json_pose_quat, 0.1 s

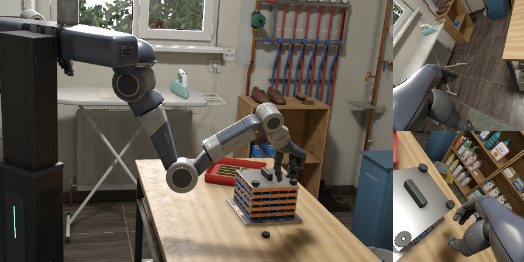R 394 -571 175, 0 0 -100, 94 -34 1, 32, tips 15 24 124, 23 70 126, 6 70 125, -10 40 66, -21 39 60. L 335 357 364, 0 0 -100, -100 0 0, 96, tips 15 12 123, 21 -106 124, 4 -106 125, -13 -107 122, -28 -104 102. Base. Camera -1060 -1127 746, 82 50 -28, 54 -84 6
{"right": {"position": [0.394, -0.571, 0.175], "rotation": [0.003, 0.817, 0.576, 0.000], "gripper": 0.032, "thumb": [0.015, 0.024, 0.124], "index": [0.023, 0.070, 0.126], "middle": [0.006, 0.070, 0.125], "ring": [-0.010, 0.040, 0.066], "little": [-0.021, 0.039, 0.060]}, "left": {"position": [0.335, 0.357, 0.364], "rotation": [0.001, 0.707, -0.707, -0.001], "gripper": 0.096, "thumb": [0.015, 0.012, 0.123], "index": [0.021, -0.106, 0.124], "middle": [0.004, -0.106, 0.125], "ring": [-0.013, -0.107, 0.122], "little": [-0.028, -0.104, 0.102]}, "base": [0.000, 0.000, 0.000]}

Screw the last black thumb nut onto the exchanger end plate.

{"right": {"position": [0.339, -0.568, 0.155], "rotation": [-0.001, 0.881, 0.472, -0.001], "thumb": [0.015, 0.023, 0.124]}, "left": {"position": [0.335, 0.358, 0.364], "rotation": [0.002, 0.707, -0.707, 0.000]}}
